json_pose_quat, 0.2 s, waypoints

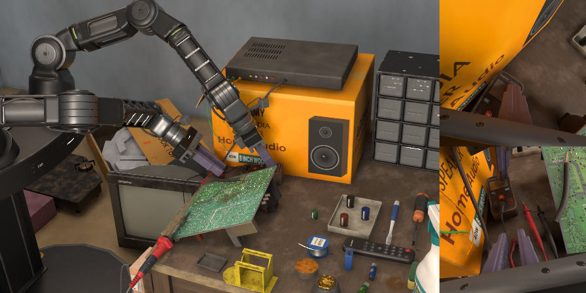R 565 236 750, 77 12 -63, 16 -99 0, 19. L 720 258 784, 41 22 -89, 55 -84 5, 0. Camera 1281 -1201 1785, -38 77 -51, 91 41 -6
{"right": {"position": [0.565, 0.236, 0.750], "rotation": [0.033, -0.900, -0.073, -0.429], "gripper": 0.019}, "left": {"position": [0.720, 0.258, 0.784], "rotation": [0.046, -0.929, -0.283, -0.235], "gripper": 0.000}}

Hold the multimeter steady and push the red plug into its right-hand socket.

{"right": {"position": [0.569, 0.236, 0.741], "rotation": [0.037, -0.900, -0.079, -0.427]}, "left": {"position": [0.721, 0.259, 0.776], "rotation": [0.047, -0.929, -0.276, -0.242]}}
